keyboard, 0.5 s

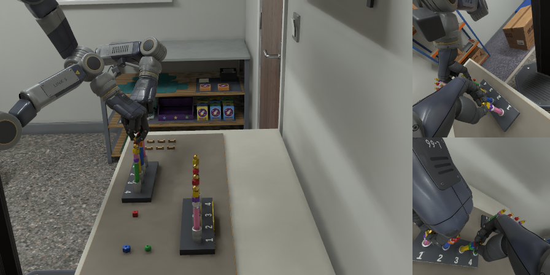R -220 524 1243, 0 100 1, 96 0 -28, 2, tips 16 37 124, 23 51 124, 6 58 126, -10 41 57, -21 40 52. L -221 523 1355, 1 100 0, 28 0 96, 4, tips 15 -38 124, 24 -57 125, 6 -56 124, -10 -41 57, -22 -41 52. Base. Camera 1462, -1 39 92, 100 3 0

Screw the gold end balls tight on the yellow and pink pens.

R> r1 e22 x2 thumb -2 1 0 index 0 1 0 L> d1 r1 e22 x4 ring 0 -2 -1 little -1 -2 -1
